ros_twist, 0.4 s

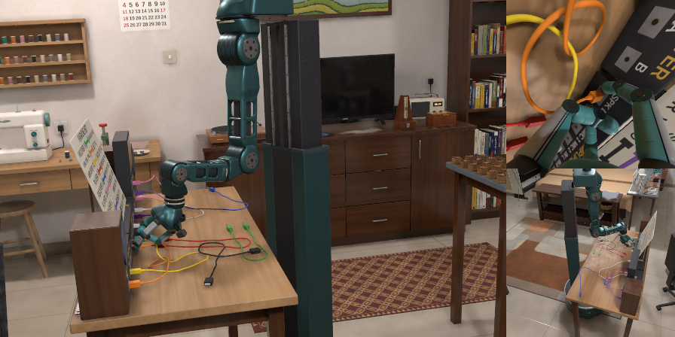R 437 -20 37, 65 -28 -71, 65 -29 70, 42, tips 0 30 107, 25 15 152, -25 15 152. Base. Camera 1009 1494 628, -53 -82 -23, -83 55 -5

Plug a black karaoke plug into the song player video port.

twist: {linear: {x: -0.036, y: 0.055, z: 0.066}, angular: {x: -0.02, y: -0.05, z: 0.56}}
gripper: {position: 0.042}
thumb: {thumb_x: 0.000, thumb_y: 0.000, thumb_z: 0.000}
index: {index_x: 0.000, index_y: 0.000, index_z: 0.000}
middle: {middle_x: 0.000, middle_y: 0.000, middle_z: 0.000}
cmd_vel: {linear: {x: 0.000, y: 0.000}, angular: {z: 0.000}}
